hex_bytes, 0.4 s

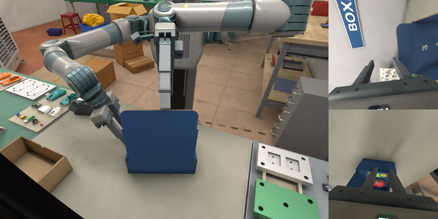R -145 506 471, 39 92 -1, 3 0 100, 44. L -2 239 343, -2 43 -90, 1 90 43, 70. Base. Camera 595, -1 63 78, 100 1 0

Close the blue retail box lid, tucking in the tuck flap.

800800800800800800A878077F8835800800800749800800800
